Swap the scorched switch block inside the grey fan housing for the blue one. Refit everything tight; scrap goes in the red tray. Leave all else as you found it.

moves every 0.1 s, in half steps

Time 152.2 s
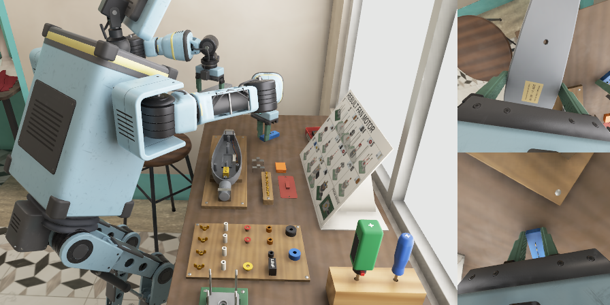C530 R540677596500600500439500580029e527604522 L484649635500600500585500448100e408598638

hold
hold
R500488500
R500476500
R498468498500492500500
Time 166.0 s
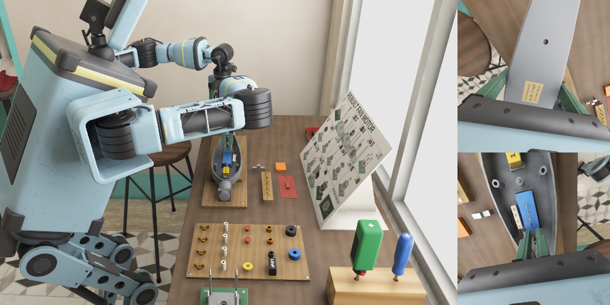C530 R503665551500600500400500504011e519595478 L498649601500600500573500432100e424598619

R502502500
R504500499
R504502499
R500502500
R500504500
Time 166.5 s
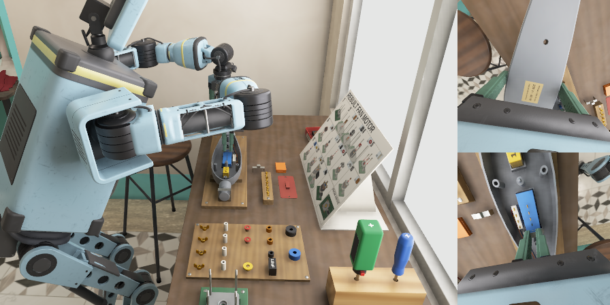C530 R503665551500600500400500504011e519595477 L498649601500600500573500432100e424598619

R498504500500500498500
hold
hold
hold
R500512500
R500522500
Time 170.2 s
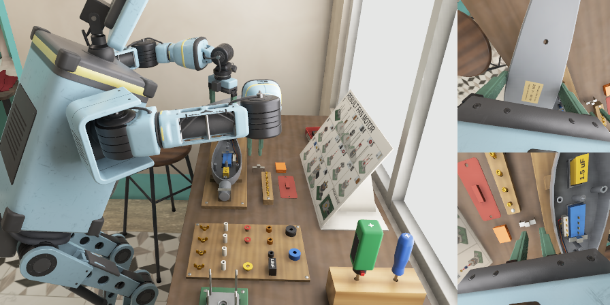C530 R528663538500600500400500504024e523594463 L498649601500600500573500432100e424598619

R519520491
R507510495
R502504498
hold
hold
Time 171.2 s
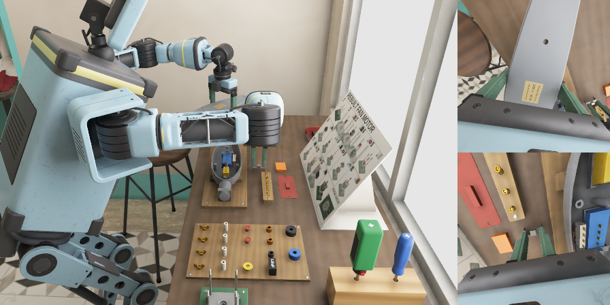C530 R530673537500600500400500505024e523599462 L498649601500600500573500432100e424598619

R500512500
hold
hold
R500500500500500500476
hold
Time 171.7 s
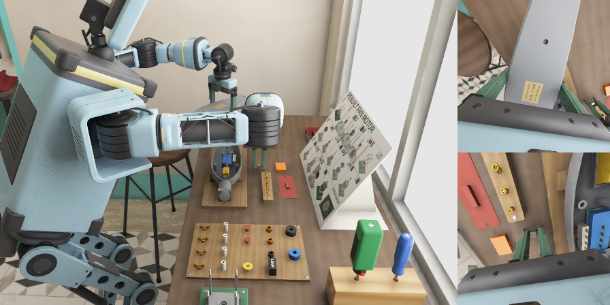C530 R530674537500600500400500505012e523600463 L498649601500600500573500432100e424598619

hold
hold
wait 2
R500488500
R500474500
R496456501
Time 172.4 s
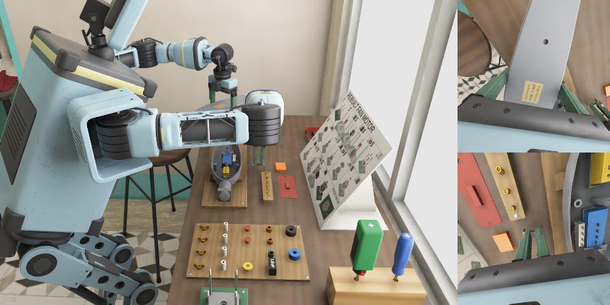C530 R530670537500600500400500505011e523599462 L498649601500600500573500432100e424598619

R486444498
R465432498
R442432495e499460492
R422450495e497464496
R410472493e498476498
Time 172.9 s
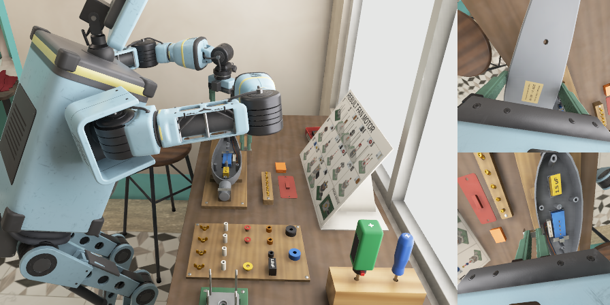C530 R516655536501600500400501505011e523590460 L498649601500600500573500432100e424598619

R416494494e499492504
R434512495e499502508
R455518495
R473514496
R488508498
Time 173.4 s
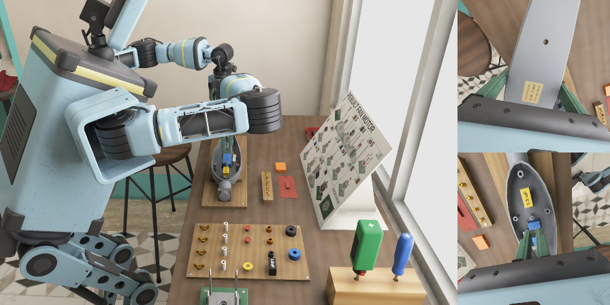C530 R502657534500600500400500505011e523589461 L498649601500600500573500432100e424598619

R496504501
hold
hold
R500508500500498500500
R500516500
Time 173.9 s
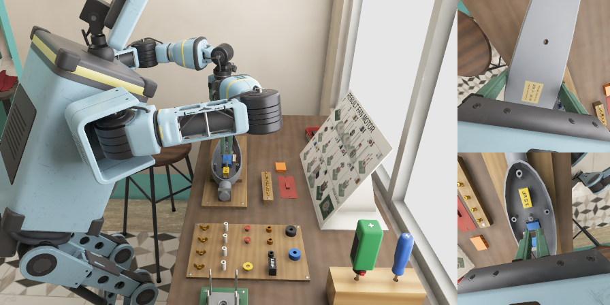C530 R502659535500600500400500504011e523590462 L498649601500600500573500432100e424598619

R500522500
R500524500
R500524500
R500520500
R500514500
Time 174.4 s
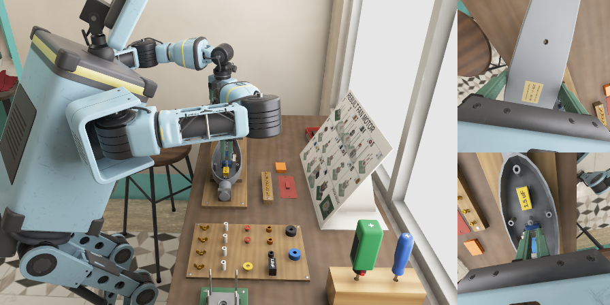C530 R502665535500600500400500504011e523593462 L498649601500600500573500432100e424598619

R500508500
R502504500
R504502499
R504502499
R502502500
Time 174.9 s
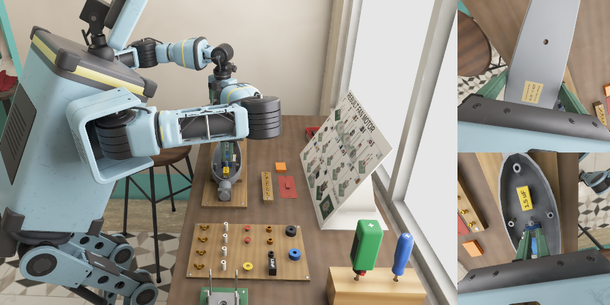C530 R503666535500600500400500504011e523594462 L498649601500600500573500432100e424598619

R502504500
R500506500
hold
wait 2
R498510500
R498522500
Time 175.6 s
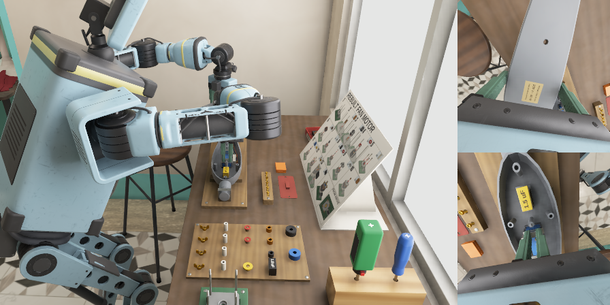C530 R503667535500600500400500505011e523595462 L498649601500600500573500432100e424598619

R498530500
R500534500
R500534500
hold
hold
R500514500
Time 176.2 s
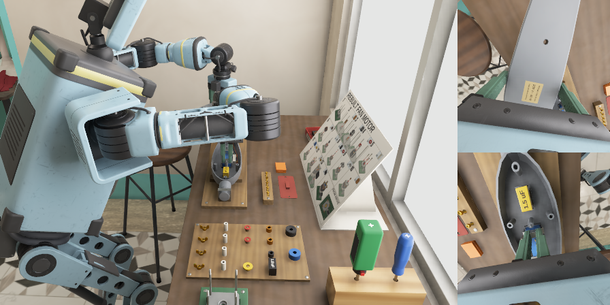C530 R503667535501600500400501504011e523595462 L498649601500600500573500432100e424598619

R500498500
R500496500
R500494500
hold
hold
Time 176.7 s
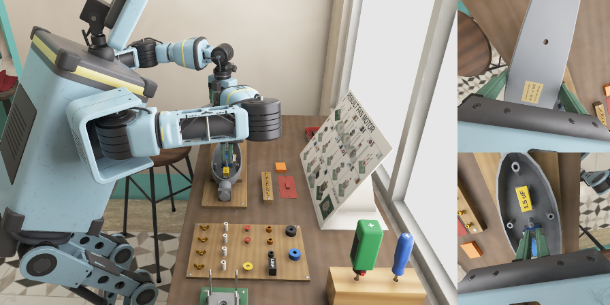C530 R503667535500600500400500504011e523595462 L498649601500600500573500432100e424598619

R500494500500500500513
hold
hold
R500502500
hold
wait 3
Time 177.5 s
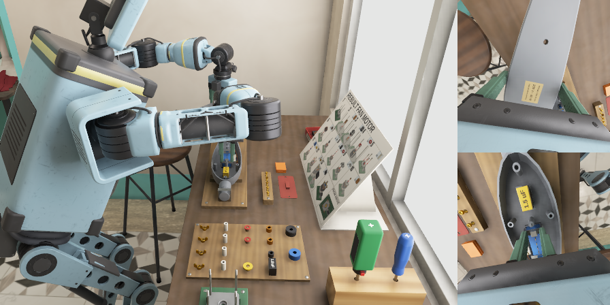C530 R503666535500600500400500504024e523595462 L498649601500600500573500432100e424598619

R500488500e500484498
R502474500500500500521
R521466503
R543468505
R575480510
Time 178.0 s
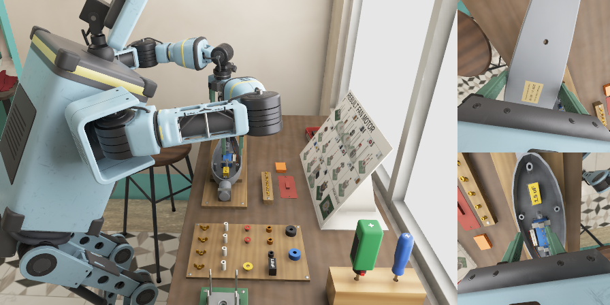C530 R509659535500600500400500504045e523591461 L498649601500600500573500432100e424598619

R595496513
R606512513
R606522513500500500500
R604530513
R598534514
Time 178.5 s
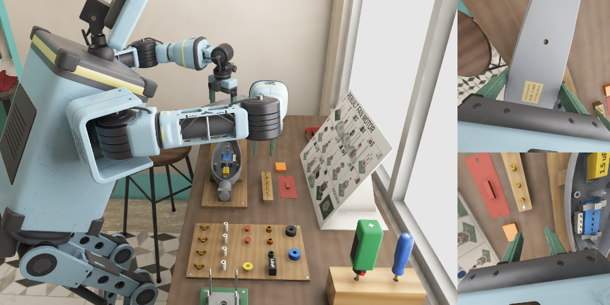C530 R537664539500600500400500505045e523596464 L498649601500600500573500432100e424598619

R583534511
R564532510
R544524507
R529516503
R514508502
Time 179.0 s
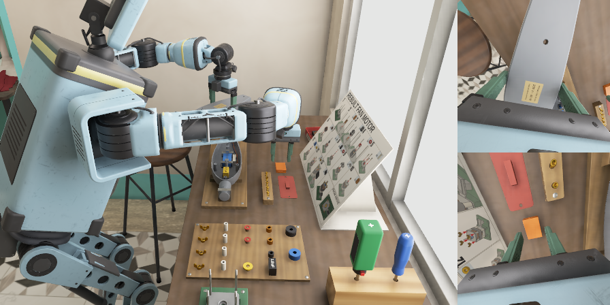C530 R551670541500600500400500504045e521601471 L498649601500600500573500432100e424598619

hold
hold
hold
R498516500
R498530500
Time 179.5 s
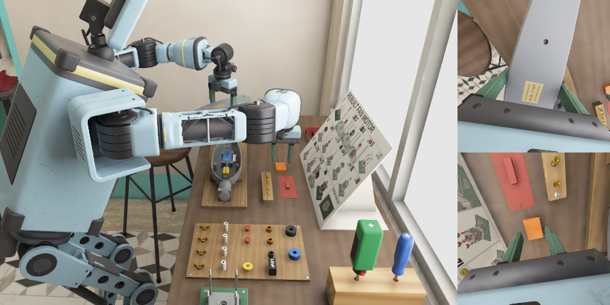C530 R551673541500600500400500505045e521602471 L498649601500600500573500432100e424598619

R498534500
R500526500
R500518500
R500510500
R500506500
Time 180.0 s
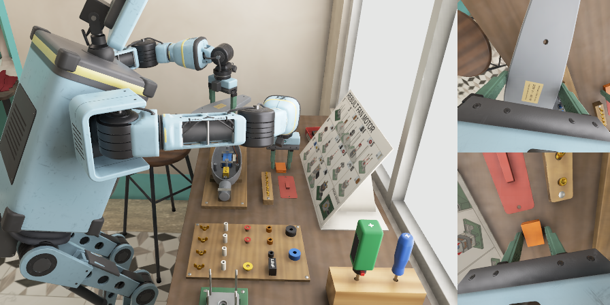C530 R551678541500600500400500504045e521605472 L498649601500600500573500432100e424598619

hold
hold
R500500500502500502460
R500500500502500502460
R500500500500500500460
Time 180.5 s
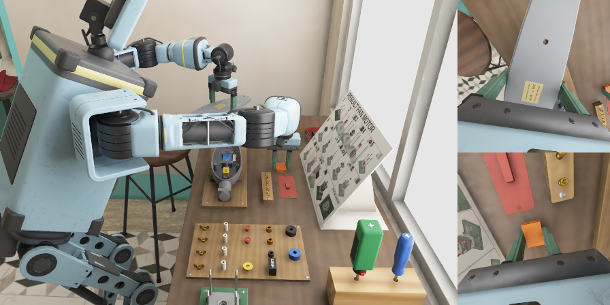C530 R551678541500600501400500505034e521606472 L498649601500600500573500432100e424598619

R498500500500500500490
R500500500500500500490
R500500500500500500490
hold
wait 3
R500488500
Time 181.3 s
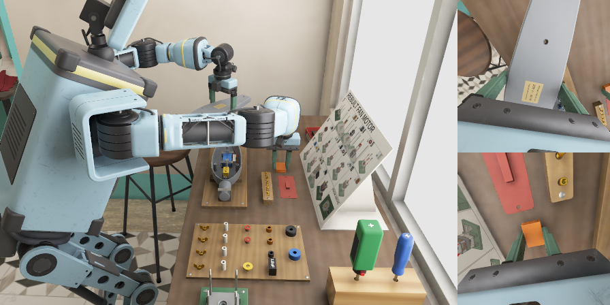C530 R551678541500600500400500504034e521606472 L498649601500600500573500432100e424598619

R500474500e501476496
R494454499e505470493
R482440501e504462487
R456436501e505458481
R428438504e505458479
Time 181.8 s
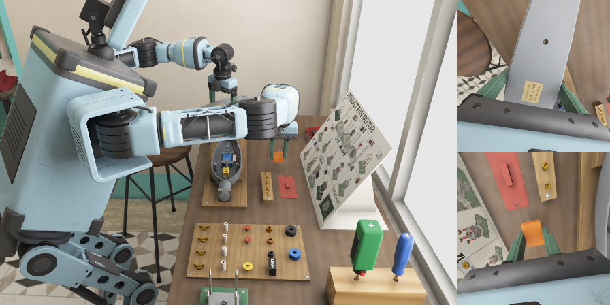C530 R546666541500600501400500505034e522597469 L498649601500600500573500432100e424597619

R405456503498500500500e503470479
R397470505
R393486505
R393498503
R407504503
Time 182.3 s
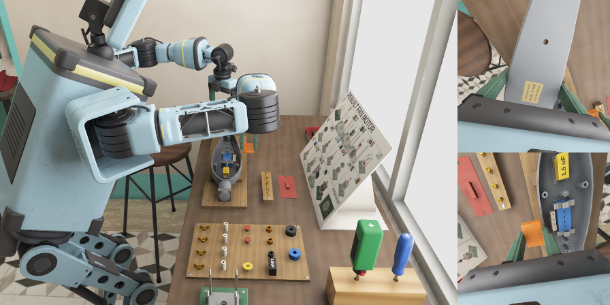C530 R519659542500600500400500505034e522592466 L498649601500600500573500432100e424597619

R428506504
R450508504
R466506502
R484504501
hold
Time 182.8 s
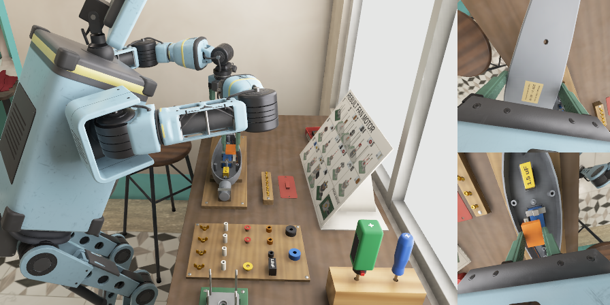C530 R506660543500600500400500505034e522592468 L498649601500600500573500432100e424597619

R500500500
hold
R500502500
R500508500
R500516500500500498500
R500520500
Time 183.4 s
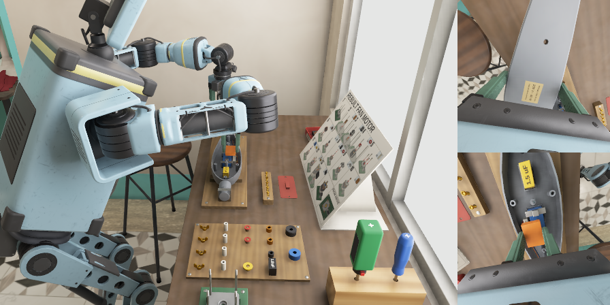C530 R506662543500600500400500505034e521593469 L498649601500600500573500432100e424597619

R500520498
R502514500
R500510500
R500508500
R500508500
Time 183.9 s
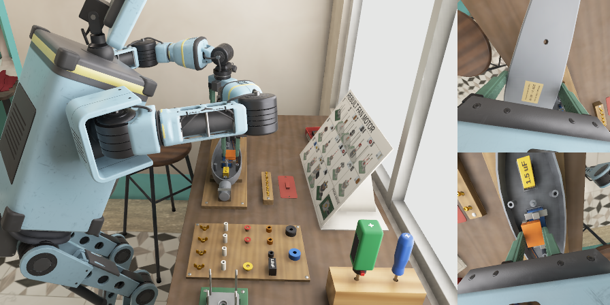C530 R506666543500600500400500505034e522595469 L498649601500600500573500432100e424597619

R500506500
hold
hold
R500510500
R500520500e500504502
R500528500e500508502
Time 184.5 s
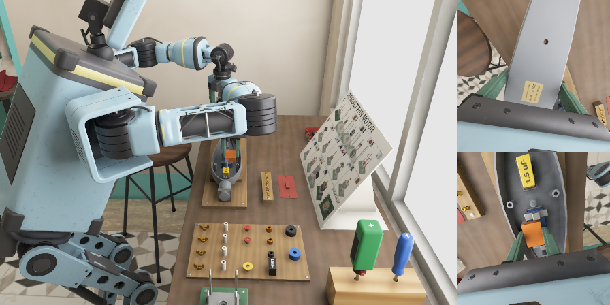C530 R506667543500600501400500505034e522595469 L498649601500600500573500432100e424597619

R500534500e500514502
R500534500e500514502
hold
hold
hold
R500514500
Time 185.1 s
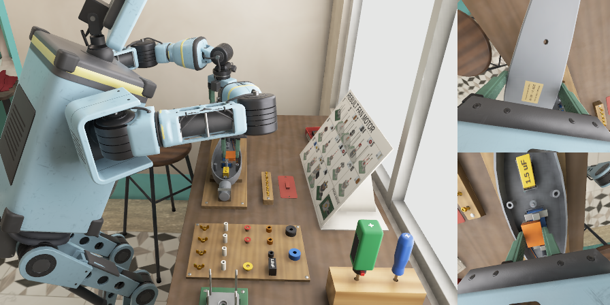C530 R506667543500600500400500505034e522595469 L498649601500600500573500432100e424598619

R500498500
R500496500
R500494500
hold
hold
R500494500500500500511
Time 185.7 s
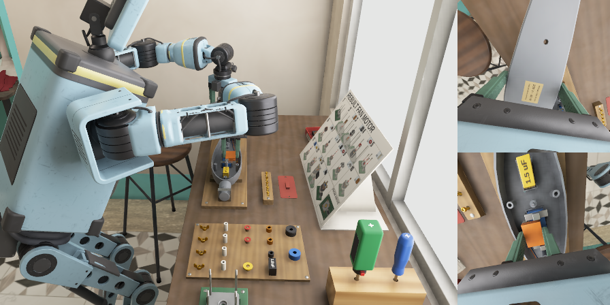C530 R506667543500600501400500505034e522595469 L498649601500600500573500432100e424598619

hold
hold
hold
hold
hold
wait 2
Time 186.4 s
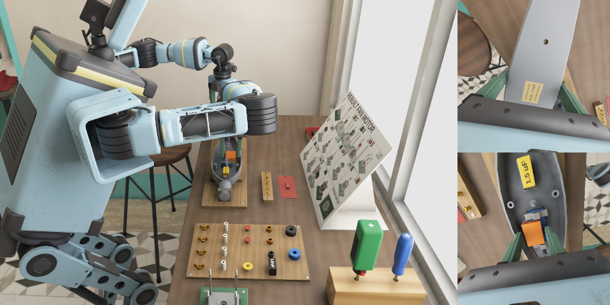C530 R506666543500600501400500505045e522595469 L498649601500600500573500432100e424598619

R500486500
R502470500500500500485
R516458489
R535454476
R559460462
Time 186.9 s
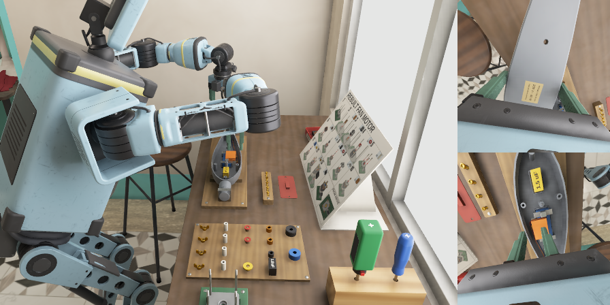C530 R511657539500600501400500505030e522591465 L498649601500600500573500432100e424598619

R575472451
R584486444e505492442
R588498443
R588514443
R584528444
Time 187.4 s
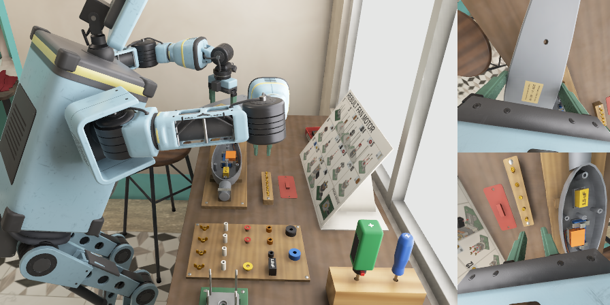C530 R534656524500600501400500505030e524590450 L498649601500600500573500432100e424598619

R581540448
R573548453
R558550460
R544544470
R529534481
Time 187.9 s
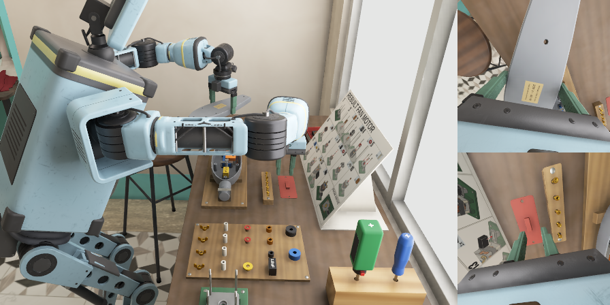C530 R551668514500600500400500505030e524597443 L498649601500600500573500432100e424598619

R516524489
R508512497
hold
hold
hold
R502514500
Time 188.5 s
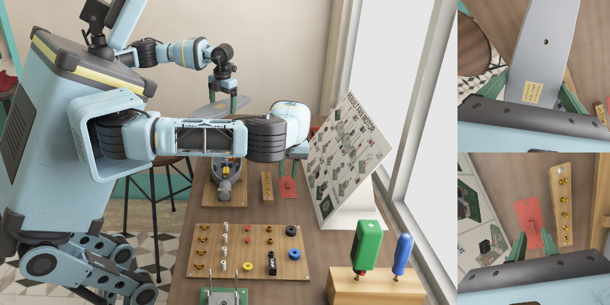C530 R552670513500600500400500505030e524599443 L498649601500600500573500432100e424598619

R504530499
R504534499e502510512
R502524502
R500516500
R500512498
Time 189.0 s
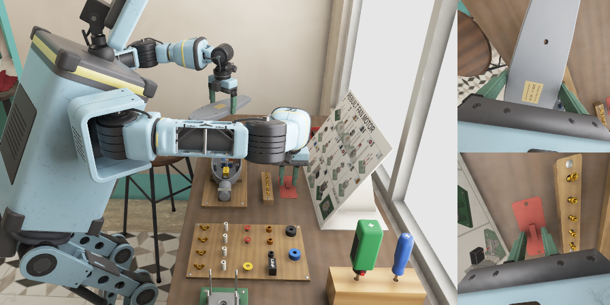C530 R553677513500600500400500505030e524601445 L498649601500600500573500432100e424598619

hold
R500502500
R500500500500500502479
hold
hold
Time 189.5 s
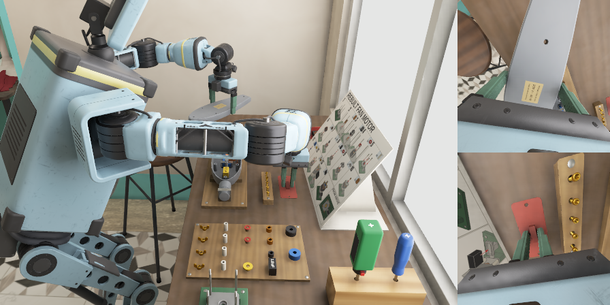C530 R553678513500600500400500505011e524602445 L498649601500600500573500432100e424598619

hold
R498500500500500500496
hold
R500500500
hold
hold
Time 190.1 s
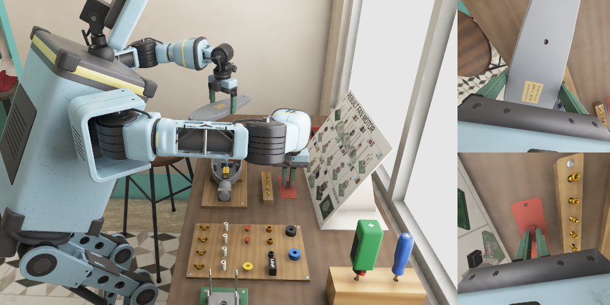C530 R553678513500600500400500505011e524602445 L498649601500600500573500432100e424598619

hold
R500488500
R498474500
R491456506
R480446513
R456442530
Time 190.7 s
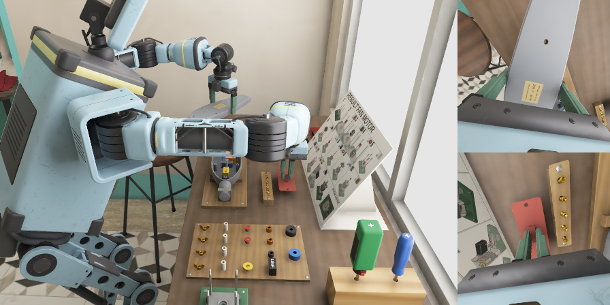C530 R551670514500600501400500505011e524598444 L498649601500600500573500432100e424598619

R432446542498500500500
R415456550e500472526
R409466553e500476536
R408478556500500500500e499482543
R408484558e498488549
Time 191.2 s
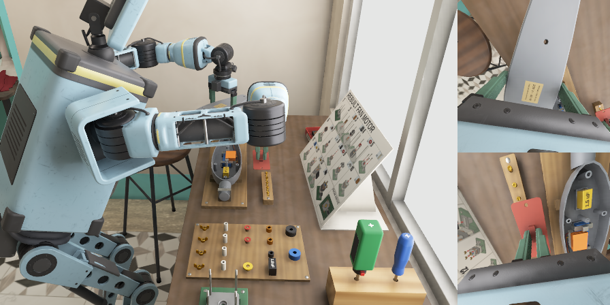C530 R529659527500600500400500505011e524591451 L498649601500600500573500432100e424598619

R406492556e496490560
R410496555
R423500547
R437504537
R456502526500500500500
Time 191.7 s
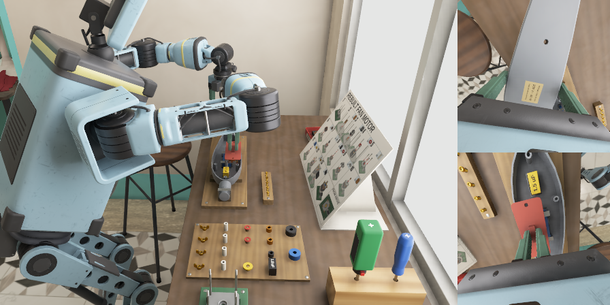C530 R507658541500600500400500505011e522590466 L498649601500600500573500432100e424598619

R472502517
R487502508
R496502503
hold
hold
R500508500
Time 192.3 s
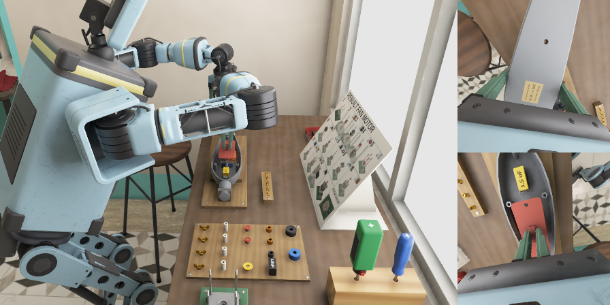C530 R503658543500600500400500505011e521591469 L498649601500600500573500432100e424598619

R500516500
R500516500
R502512500
R500512500
R500512498
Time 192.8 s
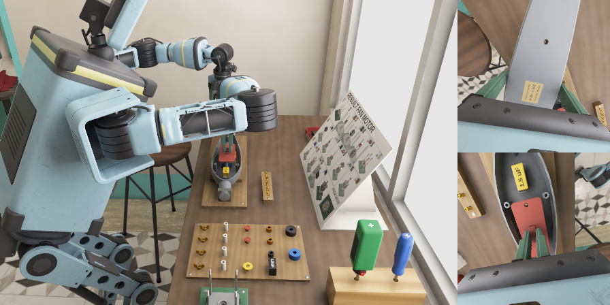C530 R503662543500600500400500505011e521593470 L498649601500600500573500432100e424598619

R500508500
hold
hold
R500502500500500500519
R500500500
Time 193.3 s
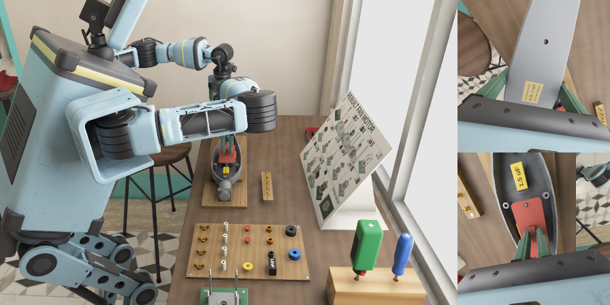C530 R503663543500600500400500505021e521593469 L498649601500600500573500432100e424598619

hold
hold
hold
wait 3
R500488500
R502474500500500500490 L500500498
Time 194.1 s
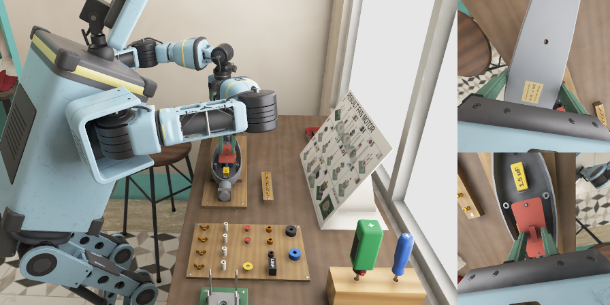C530 R503662543500600500400500505030e521593469 L498649601500600500573500432100e424598619

R506460497 L501500484500494500500
R513450496 L503502467500488500500
R537444492 L503504447500484500500
R558444484 L505504430500478500500
R574454480 L506502414500472500500
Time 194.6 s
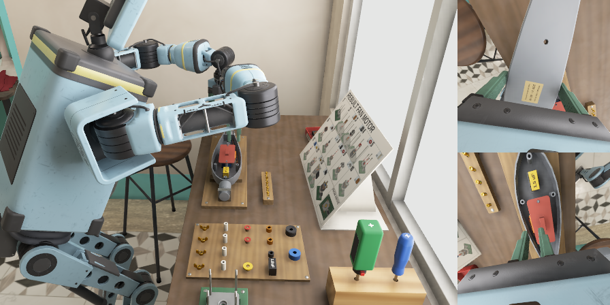C530 R510649541500600500400500505020e522587465 L499650591500600500581500441100e427598616

R584466478e504484473 L506500404500470500500
R588478477e504490475 L508498399500470500500
R588484477e503498479 L507500397500468500500
R580488479e504502485 L507502397500468500500
R570492482e503502491 L506506402500468500500
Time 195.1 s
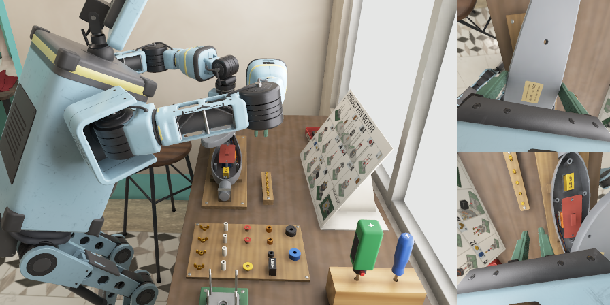C530 R533643535500600500400500505020e522585459 L501650564500600501594501467100e437598605

R555494487e499500496 L505516410498466500500
R541496489 L505524422498466500500
R521496494 L503530447500472498500
L501534471500480498500
R500500502 L500534490500488500500
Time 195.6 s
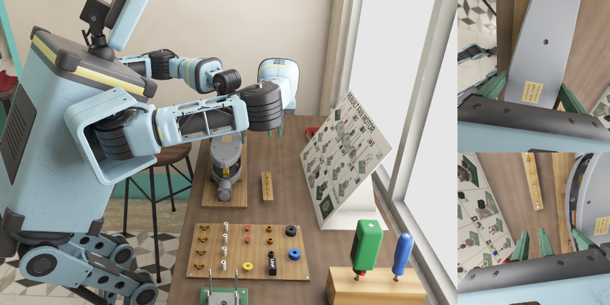C530 R542641533500600500400500505020e522585458 L502657546500600500600500494100e443602595

L502530498
L500524498
L498518500
hold
L500502500
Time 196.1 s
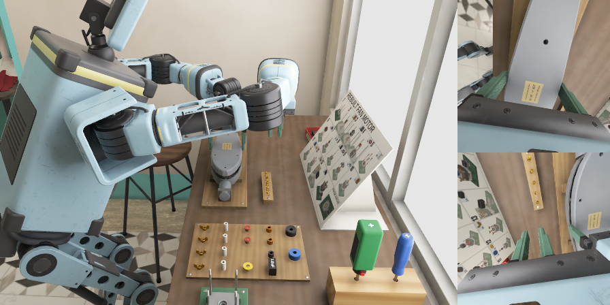C530 R542642533500600500400500505020e522585458 L502663546500600500600500496100e444605595

hold
hold
L500506500
L500512500
L500514500
L500510500
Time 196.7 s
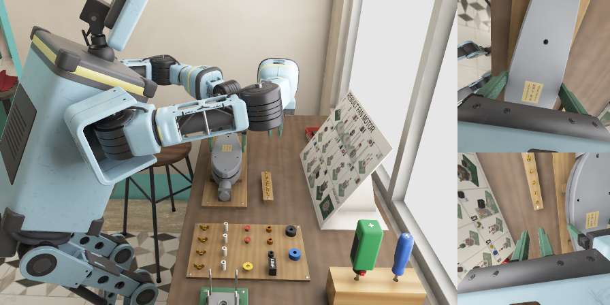C530 R542642533500600500400500505020e522585458 L502665546500600500600500496100e444606595

L500508500
L500508500
hold
hold
L500502500500500500510
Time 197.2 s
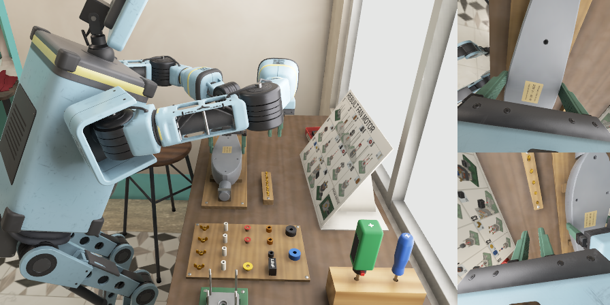C530 R542642533500600500400500505020e522585458 L503666546500600500600500496100e444607595

L500500500
L500498500
hold
hold
hold
R497510494 L500492500
